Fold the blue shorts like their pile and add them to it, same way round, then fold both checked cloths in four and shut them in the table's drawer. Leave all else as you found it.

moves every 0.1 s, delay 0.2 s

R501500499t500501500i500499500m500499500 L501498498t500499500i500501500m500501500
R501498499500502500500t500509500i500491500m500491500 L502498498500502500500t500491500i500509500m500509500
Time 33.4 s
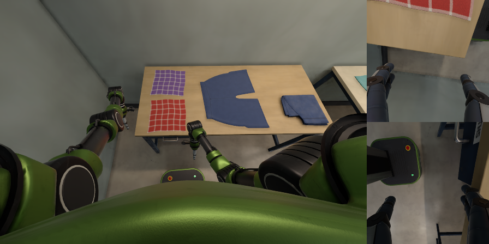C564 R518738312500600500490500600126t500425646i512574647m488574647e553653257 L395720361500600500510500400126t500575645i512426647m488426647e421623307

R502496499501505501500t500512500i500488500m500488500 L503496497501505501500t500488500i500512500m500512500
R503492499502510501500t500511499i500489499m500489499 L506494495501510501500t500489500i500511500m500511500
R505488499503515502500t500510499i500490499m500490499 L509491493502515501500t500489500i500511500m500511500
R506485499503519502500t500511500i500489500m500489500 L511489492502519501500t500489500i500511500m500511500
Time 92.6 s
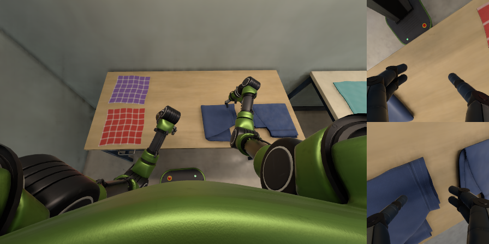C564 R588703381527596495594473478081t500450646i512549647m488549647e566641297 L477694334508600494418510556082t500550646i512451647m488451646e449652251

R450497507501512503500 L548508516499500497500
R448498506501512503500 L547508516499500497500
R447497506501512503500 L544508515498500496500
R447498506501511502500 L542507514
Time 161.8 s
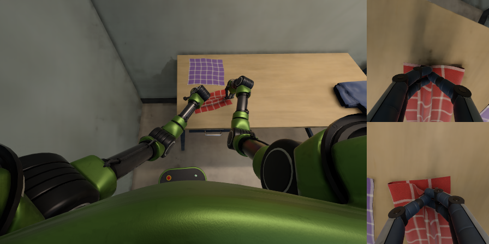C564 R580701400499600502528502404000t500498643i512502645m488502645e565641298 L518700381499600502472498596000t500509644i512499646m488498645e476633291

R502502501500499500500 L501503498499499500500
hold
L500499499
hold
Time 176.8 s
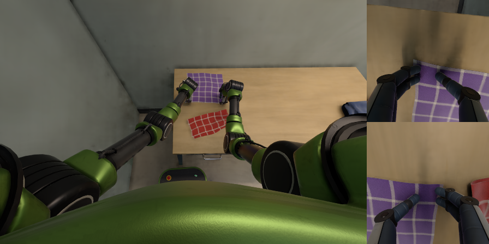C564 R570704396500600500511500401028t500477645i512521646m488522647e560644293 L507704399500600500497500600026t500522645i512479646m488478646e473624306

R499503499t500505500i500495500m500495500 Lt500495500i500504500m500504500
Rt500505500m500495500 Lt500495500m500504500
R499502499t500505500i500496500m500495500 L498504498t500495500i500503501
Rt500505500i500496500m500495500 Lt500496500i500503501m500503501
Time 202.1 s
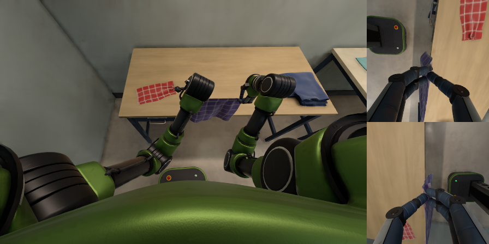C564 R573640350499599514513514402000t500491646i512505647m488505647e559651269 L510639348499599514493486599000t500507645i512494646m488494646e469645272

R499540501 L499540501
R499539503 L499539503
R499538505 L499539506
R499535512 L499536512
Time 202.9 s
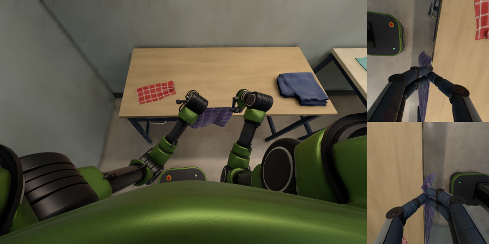C564 R573666356499599514513514402000t500491646i512505647m488505647e555653258 L510666353499599514493486599000t500507645i512494646m488494646e463648267

R499513536 L498514536
R498509537 L498510538
R498507538 L498507539
R498506538 L498506539
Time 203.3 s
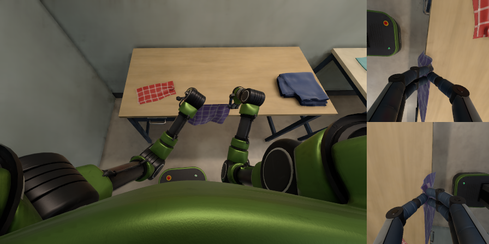C564 R572672366499599514513514402000t500491646i512505647m488505647e557652263 L510672363499599514493486599000t500507645i512494646m488494646e464646271

R499505538 L498505539
R499504538502501499500 L498504539502500500500
R498503539 L498503539
R498503539503500500500 L498503540502500500500
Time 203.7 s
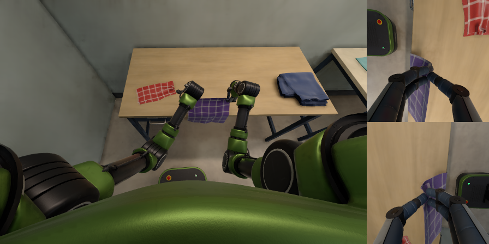C564 R572676382499599514513514402000t500491646i512505647m488505647e559650277 L509675379499599514493486599000t500507645i512494646m488494646e468641282

R498502539 L498503540502500500500
R499502538503500500500 L498502540503499500500
R499502538 L498502539
R499502538503500500500 L498501539504500499500
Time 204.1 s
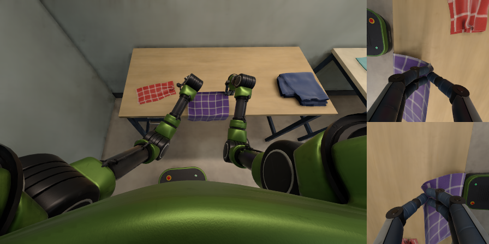C564 R571677394499599516513516402000t500492646i512505647m488505647e560647285 L509677391499599515493485599000t500507645i512494646m488494646e470637289

R498502538504500500500 L497501539504500500500
R498501535504500500500 L497501537504500500500
R498501532504500500500 L498500533504500500500
R499500525503500500500 L498500525
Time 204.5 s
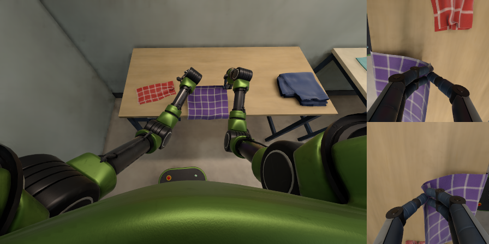C564 R571678409499598519513519403000t500492646i512505647m488505647e561641298 L508678406499598519492481598000t500507645i512494646m488494646e473627301

R499499517503500500500 L498499518503500499500
R499499509 L499498510
hold
L499498500501500500500
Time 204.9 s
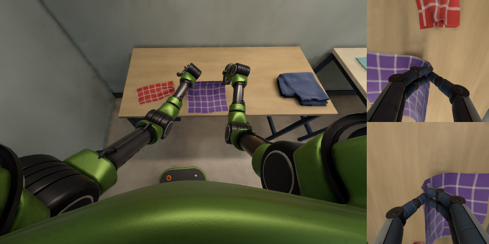C564 R570679418498598522513522403000t500492646i512505647m488505647e561638303 L507679415499598522492478597000t500507645i512494646m488494646e474621307

hold
hold
hold
hold
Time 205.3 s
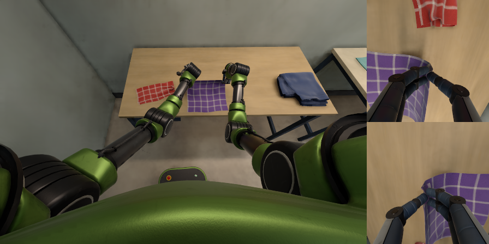C564 R570679419498597523513523403000t500492646i512505647m488505647e561638303 L508679416499597523492477597000t500507645i512494646m488494646e474621307

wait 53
R501503498 L500503498
R503508497501501500500 L502508496501500500500
R504515493 L503515492
R505518489501502500500 L503519487
R504518482499501499500 L502518481499500500500
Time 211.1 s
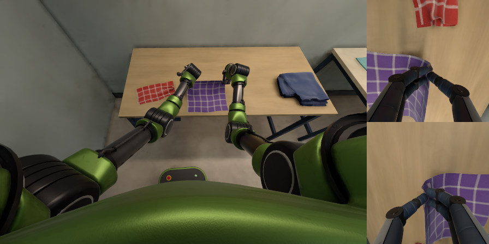C564 R571681418498597523512523403000t500492646i512505647m488505647e561639302 L508681416499597523493477597000t500507645i512494646m488494646e474621307

R502515477498501499500 L500515476498500500500
R500511473496500499500 L499511472496500500500
R500508470495500500500 L499508470495500500500
R500506470495500500500 L499507470495500500500
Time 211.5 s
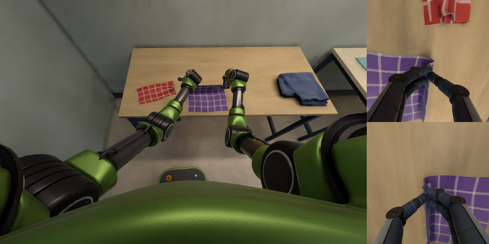C564 R572687412499598522511522403000t500492646i512505647m488505647e561642296 L509687409499598522493478597000t500507645i512494646m488494646e473626301

R501507470494500500500 L500508470494500500500
R501510471493500500500 L499510471493500500500
R501511473493500500500 L499512473493500500500
R500513475493500500500 L499513475493500500500
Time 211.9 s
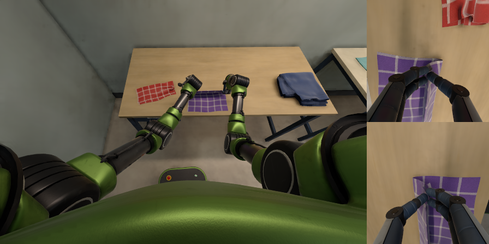C564 R573690402499599516511516402000t500492646i512505647m488505647e561645290 L510690399499599515493484599000t500507645i512494646m488494646e472632296

R500512478494500499500 L499513478494500500500
R500510483495500499500 L499510483495500500500
R500507487 L499507487
R500503493498500500500 L499504492498500500500
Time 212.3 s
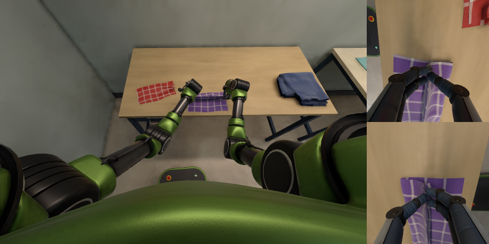C564 R573695394500600508511508401000t500492646i512505647m488505647e560647286 L510695391499600508493492599000t500507645i512494646m488494646e471634292

R500501496
hold
hold
hold
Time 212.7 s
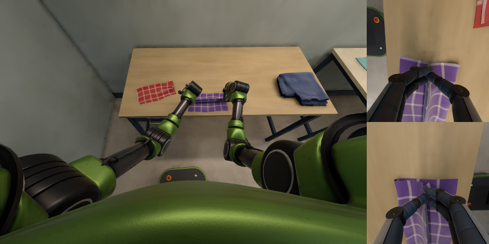C564 R573696392500600506511506401000t500492646i512505647m488505647e560647286 L510697388499600505493495600000t500507645i512494646m488494646e471635292

R500499497499501500500 L499499498499500500500
R501499495497501500500 L500499496497500499500
R501499491494502499500 L500499493495501499500
R501499488492502499500 L500499490493501499500
R501500486491502499500 L500500488491501500500
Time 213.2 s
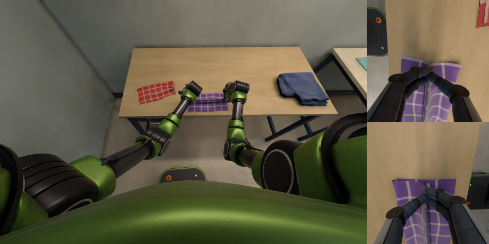C564 R574697390500600502510502401000t500492646i512505647m488505647e560647286 L511697387500600502493498600000t500507645i512494646m488494646e471634292

R501501486490502500500 L499501487490501500500
R501503487491502500500 L499503488491501500500
R500505488493501500500 L499505488493500499500
R500508492 L499508492
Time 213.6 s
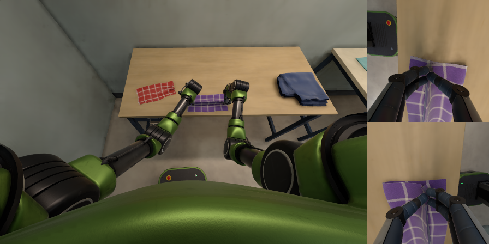C564 R574697386500600492508492401000t500492646i512505647m488505647e560646287 L511697383500600493494507600000t500507645i512494646m488494646e471634293

R500511495500500500500 L499511496500500500500
R500511500505500500500 L499512500505500500500
R500510502508500500500 L499511502508500500500
R500507503508500500500 L499507503508500500500
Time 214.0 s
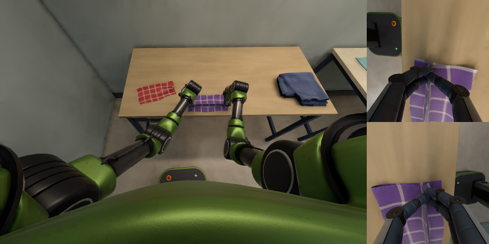C564 R574701383500599490508490401000t500492646i512505647m488505647e560647286 L511701381501599490494510599000t500507645i512494646m488494646e471634293

R500505502506500499500 L498506502506500500500
L498505501504500500500
R499501501502500500500
hold
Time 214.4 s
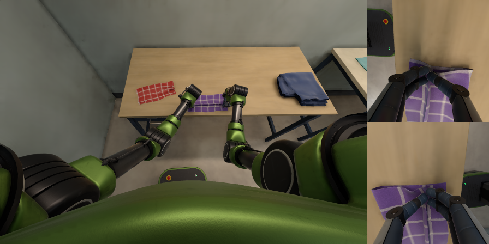C564 R574704385500600497508497400000t500492646i512505647m488505647e560648284 L511703383501600498494502600000t500506644i512494646m488494646e471635291

hold
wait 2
R500499497t500511495i500493497m500491496 L499500497t500491496i500506497m500507497
R500498492t500500498i500503499m500502498 L499499492t500502499i500497500m500497500
R500497488t500487500i500515500m500516500 L499498488t500515501i500485501m500485501
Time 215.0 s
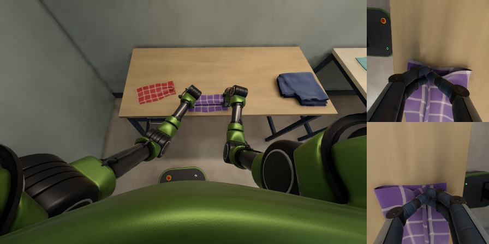C564 R574704385500600498508498400000t500492646i512505647m488505647e560648283 L511703383501600498494502600000t500507645i512494646m488494646e470636290

R500496486t500482500i500520500m500519499 L499497486t500520501i500481501m500481501
R499496489t500483501m500518501 L500496489t500518501i500483501m500483501
Rt500491500m500510500 Lt500509500i500491500m500491500
R499499497
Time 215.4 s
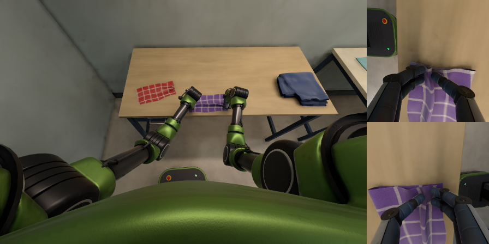C564 R575703381500600498508498400024t500478645i512520647m488519646e559649279 L511703379501600499494502600025t500522645i512480646m488480647e469638286

hold
hold
hold
hold
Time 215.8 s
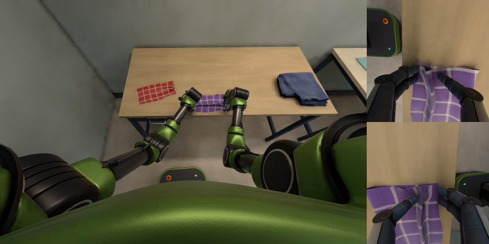C564 R575703380500600498508498400036t500473645i512526647m488526647e559649279 L511703378501600498494502600036t500527645i512474646m488474647e469638286

R498497501499499499500t500492500i500508500m500508500 L501497500499500500500t500508500i500492500m500492500
R497495503498497499500t500488500i500512500m500512500 L502495503498501500500t500512500i500488500m500488500
R495492506496493499500m500511500 L505492506496502500500
R493491507495491499500 L508492508495502500500
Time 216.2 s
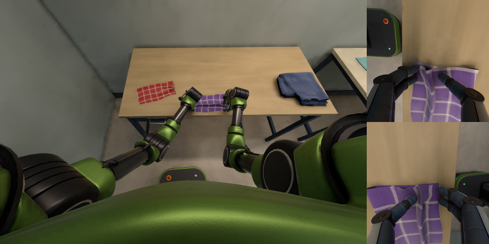C564 R574702381501600497509497400048t500467645i512532647m488532647e559649280 L512702379501600497494503600048t500534645i512468647m488468647e470638288

R491492508494489499500 L510492508494502501500
R490493507493490499500 L511493507493502501500
R487496507493492499500 L514495506493502500500
R483498506493496499500 L517497506493501500500
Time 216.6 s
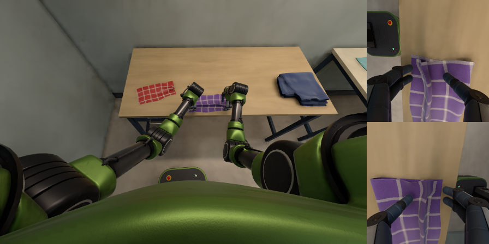C564 R572700384503600490520490403059t500461645i512537647m488538647e560647286 L515700381500600490497510599059t500539645i512463646m488462647e473632294

R480500505493498499500 L519500506493500500500
R479501502493500499500 L518501503493500500500
R483502495495500499500 L514502495
R489503487 L509503486
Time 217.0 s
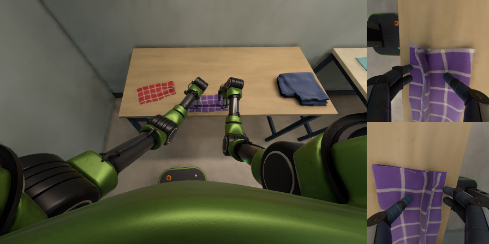C564 R566700385505598482524481405059t500461645i512537647m488538647e558644292 L521700384500598481498519598059t500539645i512463646m488462647e480621304

R494502480 L504502479
R498501476 L500500476
R499500476 L499499476
R500500476 L499500476
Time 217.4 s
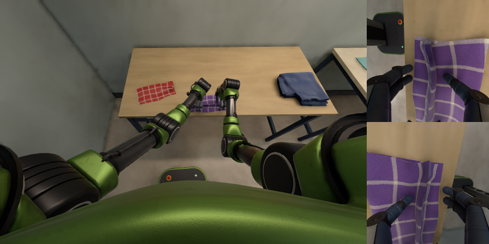C564 R563701381505598480524479405059t500461645i512537647m488538647e557645290 L524701379500598480498520598060t500539645i512463646m488462647e480622302

R501499477 L499500477
R501499477 L498500477
R501498477 L498498477
R500497478 L498497477
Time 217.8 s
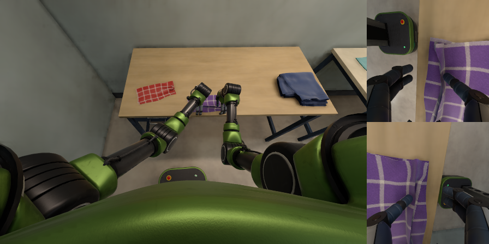C564 R564701372505598480524479405060t500461645i512537647m488538647e557649280 L524701370500598480498520598060t500539645i512463646m488462647e477632292

R501493481 L498493481
R501489486 L498489486
R501488491 L498488491
R500490494 L498490494
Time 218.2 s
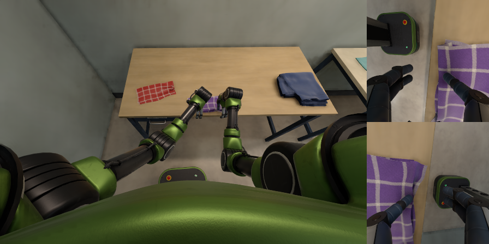C564 R564699366505598480524479405060t500461645i512537647m488538647e556650275 L524699364500598480498520598060t500539645i512463646m488462647e475636287

hold
hold
hold
hold
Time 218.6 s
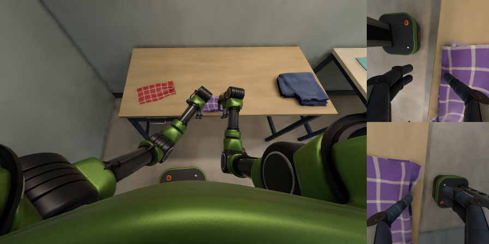C564 R564697364505598480524479405060t500461645i512537647m488538647e556651274 L524697363500598480498520598060t500539645i512463646m488462647e474637286

R500499501503501500500 L498500500502499500500
R501500503506502501500 L497501501505499500500
R502502505510503502500 L495503503510499500500
R503504507514504503500 L494504504514499500500
R503505508516504503500 L494505506516498499500
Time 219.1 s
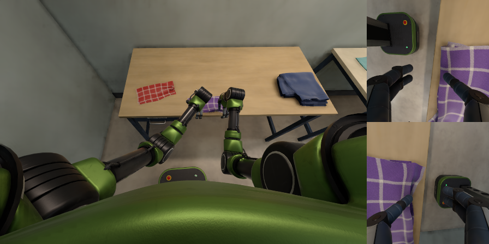C564 R565697366504599485522485404060t500461645i512537647m488538647e556651271 L523697363500599485497515599060t500539645i512463646m488462647e473638284

R502505510517505503500 L495505508516498499500
R500506511515504503500 L496506510515498500500
R499506512514503502500 L497507511514499501500
R499507513513501502500 L498507512513499501500
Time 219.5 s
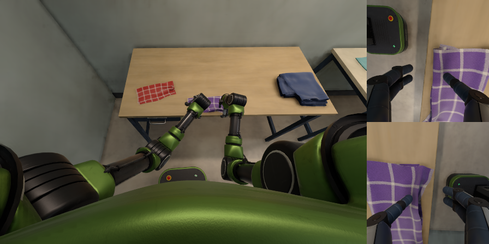C564 R566699370499600504517504402060t500461645i512537647m488538647e556652265 L521699367500600504495496600060t500539645i512463646m488462647e470642278

R499505513512500501500 L499506513512500500500
R498503514509500501500 L499503514509500500500
R498500514506500501500 L498501515506500500500
R497499516 L497499516
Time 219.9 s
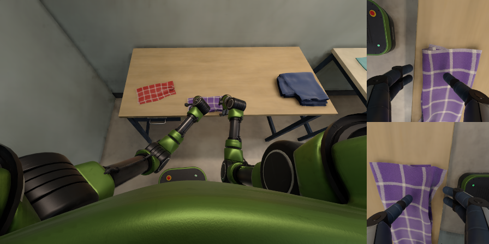C564 R565701375497598518516518403060t500461645i512537647m488538647e556652263 L521702372499598517494483598060t500539645i512463646m488462647e470643276

R498499516 L497499516
R498499515 L498499515
R498499513 L498499513
R498499510 L498498510
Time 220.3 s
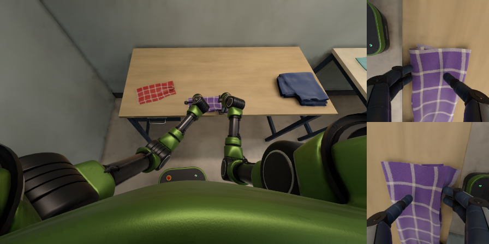C564 R565701381496598520516520403060t500461645i512537647m488538647e556652267 L520702378499598520494480598060t500539645i512462646m488462647e471641280

R499498507 L498499506
R499499503 L499499504
L500499501
hold
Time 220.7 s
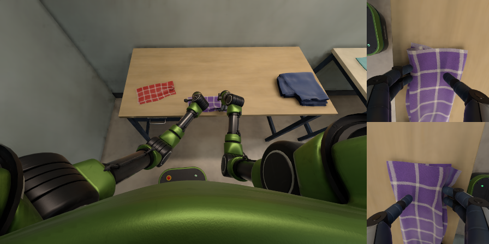C564 R564701384496598520516521403060t500461645i512537647m488538647e557651270 L520702381499598520494480598060t500539645i512462646m488462647e472640282

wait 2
R499499500499500499500
R499500501496500499500
R499501503493500498500
R498501504490500498500
